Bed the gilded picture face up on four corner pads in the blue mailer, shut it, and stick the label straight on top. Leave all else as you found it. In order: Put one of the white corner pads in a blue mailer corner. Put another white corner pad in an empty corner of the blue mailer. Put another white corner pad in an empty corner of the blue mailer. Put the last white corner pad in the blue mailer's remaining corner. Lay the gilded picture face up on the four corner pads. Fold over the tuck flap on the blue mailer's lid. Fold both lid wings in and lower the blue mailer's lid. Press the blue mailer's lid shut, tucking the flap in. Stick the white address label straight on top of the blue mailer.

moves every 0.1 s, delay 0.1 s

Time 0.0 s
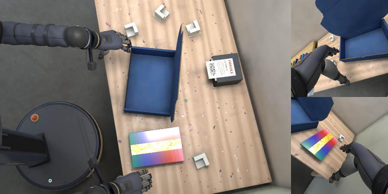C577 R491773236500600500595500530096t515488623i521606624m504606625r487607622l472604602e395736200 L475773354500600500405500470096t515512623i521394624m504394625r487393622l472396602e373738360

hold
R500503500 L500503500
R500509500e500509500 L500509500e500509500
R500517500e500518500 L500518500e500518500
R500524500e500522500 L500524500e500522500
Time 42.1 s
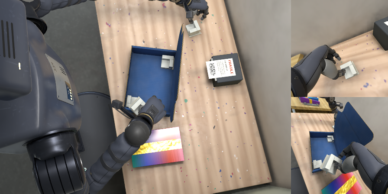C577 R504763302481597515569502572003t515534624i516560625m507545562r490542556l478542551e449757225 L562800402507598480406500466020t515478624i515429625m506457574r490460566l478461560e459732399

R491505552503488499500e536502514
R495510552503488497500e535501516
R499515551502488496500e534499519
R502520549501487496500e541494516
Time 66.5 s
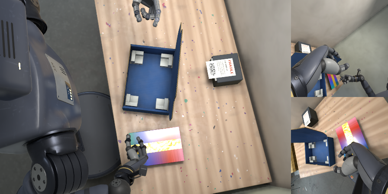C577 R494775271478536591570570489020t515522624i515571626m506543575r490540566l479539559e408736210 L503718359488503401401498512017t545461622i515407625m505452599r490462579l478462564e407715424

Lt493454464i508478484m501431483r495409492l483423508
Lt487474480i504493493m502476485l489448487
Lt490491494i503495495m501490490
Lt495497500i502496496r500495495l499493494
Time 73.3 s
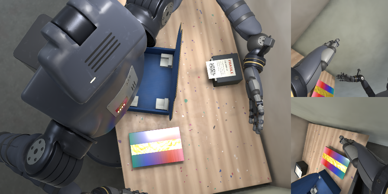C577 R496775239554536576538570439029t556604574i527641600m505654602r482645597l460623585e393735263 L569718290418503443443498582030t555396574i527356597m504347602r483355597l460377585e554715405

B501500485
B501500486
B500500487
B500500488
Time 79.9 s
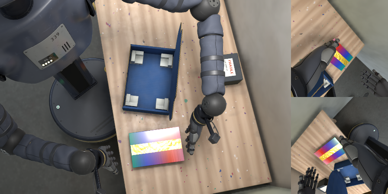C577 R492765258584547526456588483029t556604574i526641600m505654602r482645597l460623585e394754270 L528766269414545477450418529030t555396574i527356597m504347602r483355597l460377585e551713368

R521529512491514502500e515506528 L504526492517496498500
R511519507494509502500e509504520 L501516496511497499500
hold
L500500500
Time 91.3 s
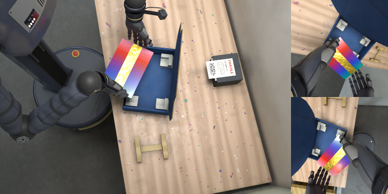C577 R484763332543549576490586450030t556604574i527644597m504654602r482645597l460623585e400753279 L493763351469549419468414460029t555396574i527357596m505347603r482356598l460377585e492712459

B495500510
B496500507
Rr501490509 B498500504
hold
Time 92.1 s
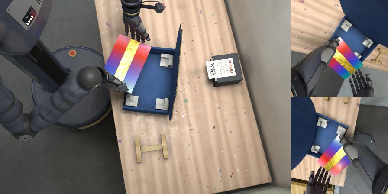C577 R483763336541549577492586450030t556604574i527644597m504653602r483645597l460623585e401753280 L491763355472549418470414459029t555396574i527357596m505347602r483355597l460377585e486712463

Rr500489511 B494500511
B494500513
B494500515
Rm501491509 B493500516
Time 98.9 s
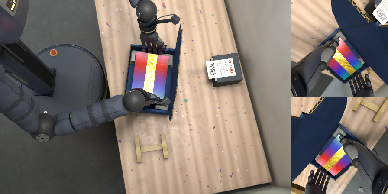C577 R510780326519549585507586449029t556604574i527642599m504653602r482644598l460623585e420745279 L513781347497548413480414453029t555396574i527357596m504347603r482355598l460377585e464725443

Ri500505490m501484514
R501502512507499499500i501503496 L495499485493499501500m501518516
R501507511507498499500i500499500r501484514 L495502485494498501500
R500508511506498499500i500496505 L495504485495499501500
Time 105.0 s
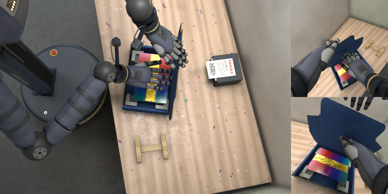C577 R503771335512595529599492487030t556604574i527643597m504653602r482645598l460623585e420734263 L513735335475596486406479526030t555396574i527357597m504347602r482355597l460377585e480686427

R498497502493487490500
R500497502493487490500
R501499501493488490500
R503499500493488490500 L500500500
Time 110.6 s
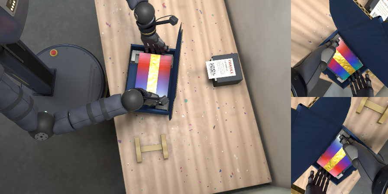C577 R512783327524548584515584448031t556604574i527643597m504655600r482647595l460623585e419746280 L515783347500549413472416453031t555396574i527357597m504345600r482353595l460377585e463726443

Rr501497503 Lm500502502r500504504
R500499504m501495505 Lm500504506r500504505
R500496504m500495506r500495505 L499496496498500500500m500505506
R500493504m500495506 L498492496m501505507r500506507
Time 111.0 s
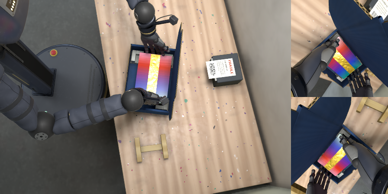C577 R512783328524547585514585449031t556604574i527643597m504656598r482648593l460623585e419746280 L515783347500547412472415455031t555396574i527357597m504343597r482352593l460377585e462726443

R498492504502499499500 L495492496m501506507r500505507
R494494503m501493508r500494507 L493493495m501506507r501506507
R492495503 L491495494497499500500m501507508r501507508
R492496503503499500500m501492509r501493508 L490495494m501507508r500505506
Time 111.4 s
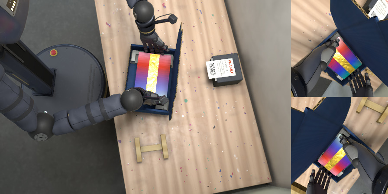C577 R511781327523547585515585449031t556604574i527643597m504656598r482648593l460623585e418746279 L514781347500547412472415455031t555396574i527357597m504344598r482352594l460377585e462726444

R495497503m501492509 Lm501508508r500507508
Rm500491510r500495506 Lm501508509r500508509
Rm500491510r500495506 L498498494m501508509
Rm500491510r500494507
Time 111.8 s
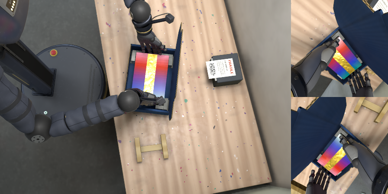C577 R509780327523547585515585450031t556604574i527643597m505655599r482647595l460623585e416746278 L512780347501547412473415454030t555396574i527357597m504345600r482353595l460377585e462726445

R500498506m500490510 Lm501508509r501508508
Rm500490511r500493508 L498498494r501508509
R500501506502499501500 L498501495498500501500m500509509r500509509
R500504505501499502500m500490511r500493508 L498503495499500502500m500509509r500509509
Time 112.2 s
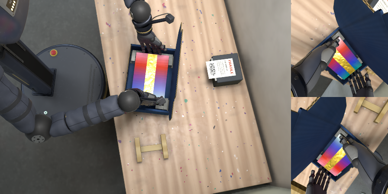C577 R509780326523547585515585449030t556604574i527643597m504655600r482646595l460623585e416746278 L512780347501548412473416454030t555396574i527357597m505345601r483354596l460377585e462726445

R501506505501500501500r501493508e503499500 L499505495
R500506505501500500500 L499506495498501501500
R499507504m501491509 L497506495
R499508504m501492508 L497506495498500500500
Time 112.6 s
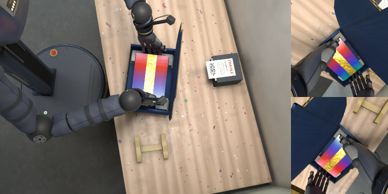C577 R509783326521550584513584447030t556604574i527643597m504653603r482644598l460623585e418745278 L512783347500549413474416452029t555396574i527357597m504348603r482356599l460377585e462727444

R500508504502500500500 L498507496499500500500
R500508504501500500500 L499508496
R500508504m500493506 L499508496m501505506
R499507504501499499500 L499506497499501499500r501505505
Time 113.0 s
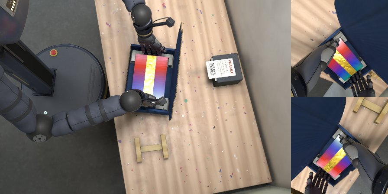C577 R509787326521551584513583446029t556604574i527643597m505651604r483643600l460623585e417746278 L512787347500551414475417451029t555396574i527357597m504349604r482357600l460377585e461728442

R499504502m500495505 L498503498m501504504
R499502500500500499500m500495505 L498502499499500499500m500505505
R499503498500500499500m500497503 L499502501500500499500r501504504
R499503498500500499500r500498501 L500501501500500499500m500503503r501502503
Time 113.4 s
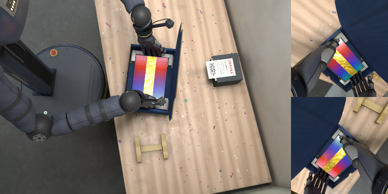C577 R509789325521552583514582445028t556604574i527642598m505650606r483642601l460623585e417746279 L512789348501551414473417451028t555396574i527357597m505350606r483359601l460377585e461728442

R499503498r500499500 L500501500500500499500r500501501
Ri499503497m499500500r500501499
Rm499501499r500501498 Lr500498498
Ri499504496m499502498r500502498 Lm501500500r500499499
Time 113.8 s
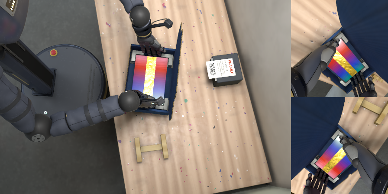C577 R509789325522552583515582444026t556604574i527641599m505649607r483641601l460623585e416746278 L511790348501552414472418450027t555396574i527357597m505352608r483360602l460377585e460729442

Rr500503497 Lm500499499r500497497
Rm500502498r500501499 Lm500499498r500497497
Ri500505493m500502498r500502498 Lm500498498r500497496
Ri500505494m500502497 Lm500497497
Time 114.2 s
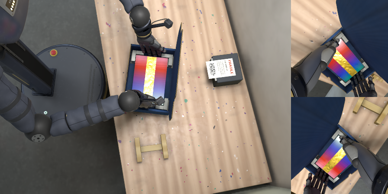C577 R509789325522552583515582445028t556604574i527642599m504650605r483644599l460623585e416746278 L511790348501552414472418450028t555396574i527357597m505351607r483357600l460377585e460729442

Ri500505493m500503497r500501499 Lm499496495
Ri499504495r500501499 Lm499497496
Ri499504495m499502497 Lr499499499
Ri499504495m499501498
R500502497 Lr499499500
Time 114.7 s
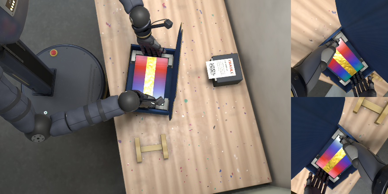C577 R509789326522551583515582445029t556604574i527644597m504652603r483645597l460623585e416746278 L511789348501551414472418451029t555396574i527357597m504349604r483356598l460377585e460729442

Ri499503495 L502501503m500497496r500499499
R500501496i500502496 L502500503m500496496
R500500496i500502497 L501499503r500499498
R500498497 L501496503m500496495r500498497e503495503
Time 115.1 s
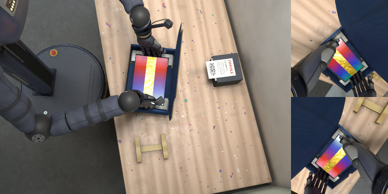C577 R509789326522551583515582445030t556604574i526645594m504652603r483645597l460623585e416746278 L511789348501551414472418451029t555396574i527357597m504347603r482357600l460377585e460729442

R500495497 L501493502r500498497
R500490497i500499502 L501490501r500498497
R499485497i500497504 L501486502m500497496
R500478498i500497504 L501478502
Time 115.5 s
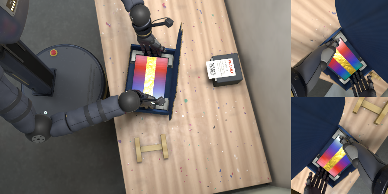C577 R509786325522551583515583446031t556604574i527646593m504652603r483645597l460623585e416746278 L511786348501551414472417451030t555396574i527357597m504346601r483358601l460377585e461727443

R500471499m501502498 L500471502r500497497
R499473501497497498500 L499470500502503498500m500499499
R498485503494492494500m501500501 L497474497504509494500m500502502r500497496
R497495504491488491500m500499502 L496479495505514492500m500502503r500498497e510485501
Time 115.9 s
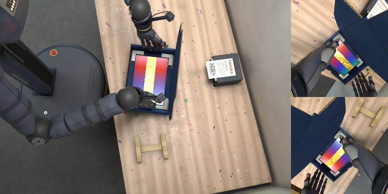C577 R508775325521553582518580443031t556604574i526644596m504655600r483645597l460623585e418744276 L511775348500553415469419450031t555396574i527357597m504344599r483355598l460377585e463724446

R497498504490487490500 L495481495506515491500r500499499e511484500
R497498504490487490500 L495480495506515491500r500501500
R497497504490488490500m500500499 L495480494506515491500m500501501r500501501
R497497504490488491500 L495480494506515492500
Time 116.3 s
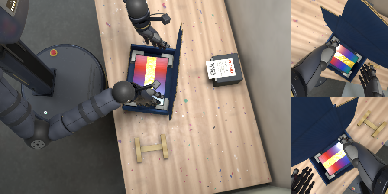C577 R507775326514563577540567438030t556604574i527644597m504654602r483645597l460623585e417743273 L509766346489561421448429453030t555396574i527357597m504346601r483355598l460377585e468717446

R497498504491487491500m500500499 L495480494506514492500
R498498504491487490500 L495480494506514492500
R497498504490487491500m500500501 L495480494506515492500
R497497504490488491500 L495479494507515492500
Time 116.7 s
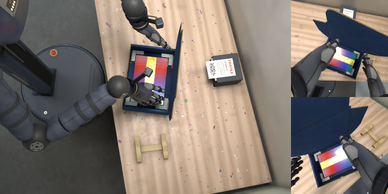C577 R506774328509572569560551439030t556604574i527644597m504654601r483645597l460623585e416741271 L507758344482569430430441460030t555396574i527357597m504347602r483355597l460377585e471711444

R498497504491488490500 L496479494507515492500e509480495
R498498505491487490500 L496479494506515492500
R498498504490487491500m500501499 L496479494506515492500
R497497504490487491500 L496479494507515492500
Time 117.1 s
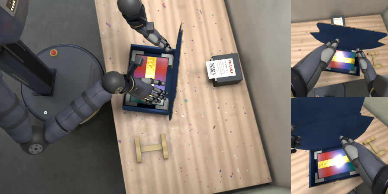C577 R505774329508580559577533446030t556604574i527644597m504654602r483645597l460623585e416740268 L504750342476578442416454472030t555396574i527357597m504347602r483355597l460377585e475704442

R497497504491487490500m500501498 L497478494507515493500
R498497504491488490500 L498478494506515493500
R498497504490488491500 L499478494506515493500
R498497504490487491500m500501498e501493492 L500478493507515493500
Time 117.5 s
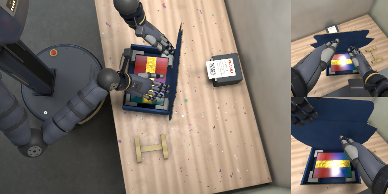C577 R504772331509587549590514458030t556604574i527644597m504653603r483645597l460623585e415738266 L503741340474586456407466488030t555396574i527357597m504347602r483355597l460377585e477696439

R498498504491487490500m500501498 L502478493507515493500
R498498503491488490500m500502497 L507482494506515493500
R498498503491488491500 L513489494506515493500e503485491
R498497504490487491500m500503496 L517497495506515493500e502489491
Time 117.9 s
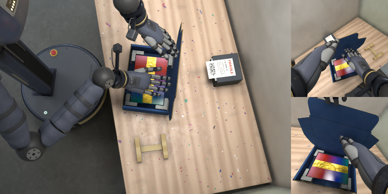C577 R503772332514592538597496475029t556604574i527644597m504651605r483645597l460623585e415736263 L505733338475592471403476507030t555396574i527357597m504347602r483355597l460377585e479689435

R499497504490487490500 L519506497506515493500e501495492
R500498504491487490500 L518512498506515494500e501498491
R500499503491487491500 L516515498506516494500
R501498502491487490500 L511512498505512495500
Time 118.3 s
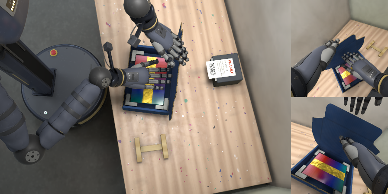C577 R503771333521594528598479497029t556604574i527644597m504651606r483645597l460623585e414734261 L513736337479597485405484527030t555396574i527357597m504347602r483355597l460377585e480686431

R501499502491488490500 L505506499
R502500502491488490500 L501501500500501499500
R502500501490487491500
R501499501493490493500
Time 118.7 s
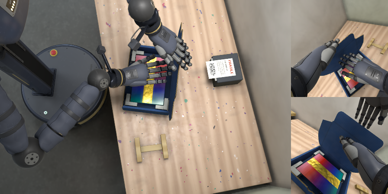C577 R504771333530593519592467519029t556604574i527644597m504651606r483645597l460623585e414732258 L515738336481598490407486535030t555396574i527357597m504347602r483355597l460377585e480686429

R501500500497495496500
R500501500
hold
hold
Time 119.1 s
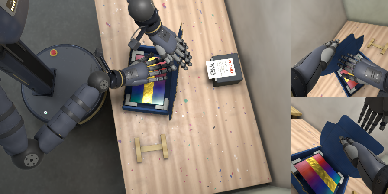C577 R505771333534593516589463527029t556604574i527644597m504651606r483645597l460623585e415730257 L515738336482598489407486535030t555396574i527357597m504347602r483355597l460377585e480686429

hold
hold
R499499501 L499500501
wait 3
R506501498 L495504501501500501500
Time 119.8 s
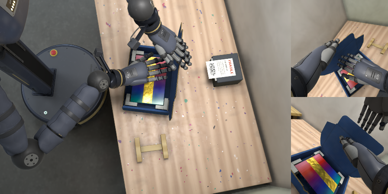C577 R504770334533593517589463527029t556604574i527644597m504651606r483645597l460623585e414730257 L515738337482598489407486535030t555396574i527357597m504347602r483355597l460377585e480686429

R511501497 L490508501
R509500498500501500500 L484509502501500502500
R503500500 L481508502501501503500
L481506502501501503500i500499499
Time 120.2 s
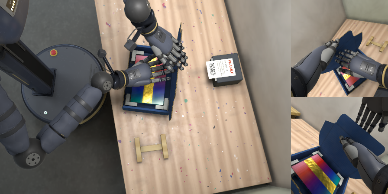C577 R507771333533593516589463526029t556604574i527644597m504651606r483645597l460623585e416730258 L511741337480598491407484534030t555396574i527356597m504347602r483355597l460377585e480688430

Rr499500500 L481507502
L480509502i501501501
R502501500 L478512502500500501500l501503504
R500506500r498502498 L479516502r500501501
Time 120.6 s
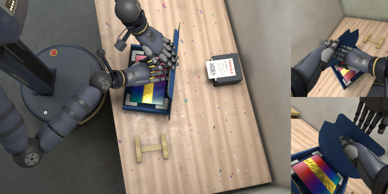C577 R507770333535592516589462526029t556604574i527644597m504651606r484644599l460623585e415731258 L504742338479597491408483535031t555396574i526353593m504347602r482355597l460375582e479689432

R498511500m500503497r497502498 L482518502500500501500i501503503l501504504
R497517500500500502500m499503496 L487519501i501505505l500503503e499506501
R498520500r497501498 L492522501i501505506l500503503e498509502
R501521500m498502497r498502498 L497522501m500503504r500502503l500502503e498510500
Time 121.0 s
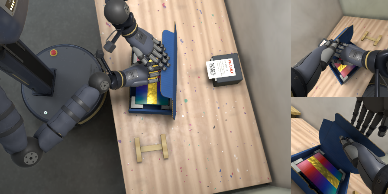C577 R505774333535592516589462526029t556604574i527644597m506652604r482646597l460623585e413733259 L497748339481598490407485535032t555396574i527354594m504345599r483354596l461378585e479692433

R503518499 L501522501i499504505l500502502
R502512499m498501498r499499501 L503518501i499505505r499504504l500501501
R501506500m499500500r501498502 L503514501i498504504m500505507l499499498
Rm500499501r502498502 L502511500m499506507r499505505l499497497
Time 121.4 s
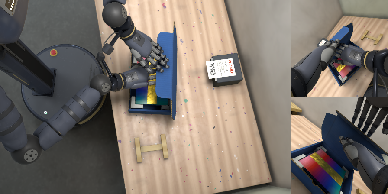C577 R505781333534593516589463526030t556604574i527644597m504654601r481647595l460623585e412735261 L497753339483598490407488535031t555396574i528358598m505343597r483353595l461380588e478695434

Rm501499501 L501509500501500505500i499498499
Li500497497m499506507r499504505
L500508501i500497497m499508509
Lr499504505
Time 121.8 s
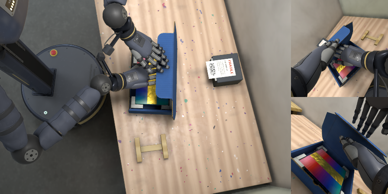C577 R505781333533593516589463526030t556604574i527644597m504653602r482645597l460623585e412735261 L497754339484598489407488535031t555396574i526358599m505344598r483354595l460377585e478695434

Lm499509510r498505506
R502501499 Lm498509510
R502502498 Lm498509510
Lm498509510
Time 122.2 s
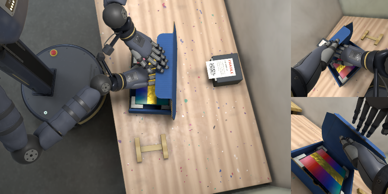C577 R505781333533593516589463526030t556604574i527644597m504653602r482645597l460623585e412735261 L497754339484598489407488535030t555396574i527357597m505345600r482355598l460377585e478695434

R502501499
hold
Lr499502502
hold
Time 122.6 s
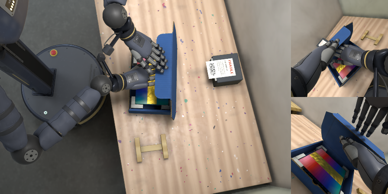C577 R505782333533593516589463526030t556604574i527644597m504653602r482645597l460623585e412735261 L497754339484598489407488535030t555396574i527357597m505347602r482357599l460377585e478695434

R500499496502502501500 L503500503
R497496487508506504500 L507484506501500504500r499501501
R494494480513510506500e486492487 L513473514501499502500m497507506r499500500
R493493478514512506500e484491487 L518472527m497506505r500498498
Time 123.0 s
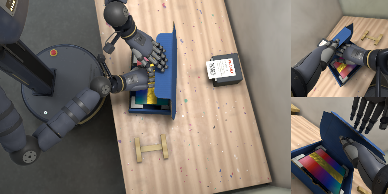C577 R504781331532593520591464520030t556604574i527644597m504653602r483645597l460623585e410734259 L498751340483598490407488535028t555396574i527357597m506350606r482358601l460377585e478694435

R492492479513511505500 L521478530498497503500m498501501r501497497
R492492479513511505500 L521490522494492504500m500498498
R493492478514511506500 L520500512491488504500m501494494
R494493476515511506500 L520503508489487504500m502494493
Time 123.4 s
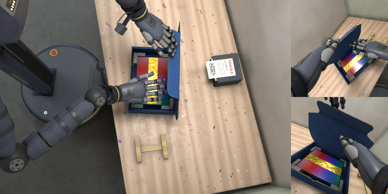C577 R501777322529590533595470498030t556604574i527644597m504653602r483645597l460623585e403730254 L506742350481597485406486530026t555396574i526357597m503353609r482355598l460377585e478689445

R495493475514511506500 L520503507489487504500m501495495
R495492475514511506500 L519503509489486504500e495508512
R497491476514511506500 L517503510489486504500m500499499
R498491476514511506500 L517502511489487504500
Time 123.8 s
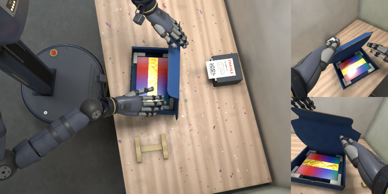C577 R499774312528583548595481476030t556604574i527644597m504653602r483645597l460623585e396726249 L515743352479592466402483513030t555396574i526357597m504347602r482355598l460377585e475694450

R501491475514510506500 L517503511489487504500
R506490475514510506500 L517505510489486504500
R511490477514510506500 L516505509488486504500
R516490481514510506500 L516506510489486504500
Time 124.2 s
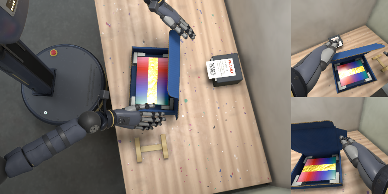C577 R499769302530574560591496459030t556604574i527644597m504653602r483645597l460623585e393719244 L522744356483583447403478497030t555396574i526357597m504347602r482355598l460377585e473699455

R520490485514510507500 L515506511489487504500
R523491489514511507500 L514507510489487504500
R525492493514511506500e518502503 L514508510489486504500
R527493496514510506500e520505506 L514509508489486504500e494511505
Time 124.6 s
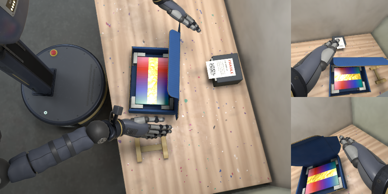C577 R507765295533563570583515447030t556604574i527644597m504653602r483645597l460623585e398716243 L529746360490572432406470482030t555396574i526357597m504347602r482355598l460377585e469704458

R529492498514510507500 L513509508489487504500
R529493500515510507500 L513510508489487504500
R529493502514510507500 L512511508489486504500
R530494504514509507500 L511511508489486504500
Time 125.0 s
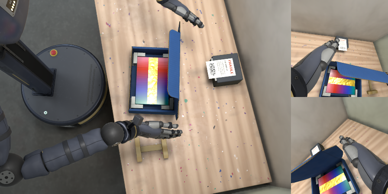C577 R520761294539550577572536441030t556604574i527644597m504653602r483645597l460623585e407720246 L535750363500560420413460470030t555396574i526357597m504347602r482355598l460377585e467709460

R530495508514509507500 L511511507488487504500
R530496511514510508500 L511512506489487504500
R525497510511508507500 L510512505489486504500
R513498506505504503500 L509512505489486504500
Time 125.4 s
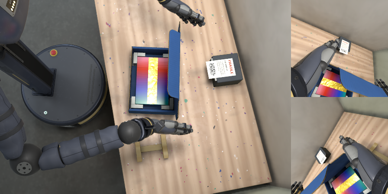C577 R533758297545538581559556441030t556604574i527644597m504653602r483645597l460623585e418725254 L541754365514546412423449461030t555396574i526357597m504347602r482355598l460377585e463716459

L507510504491489503500
L503504501
R499500499 L500501500
L500500500500500500500
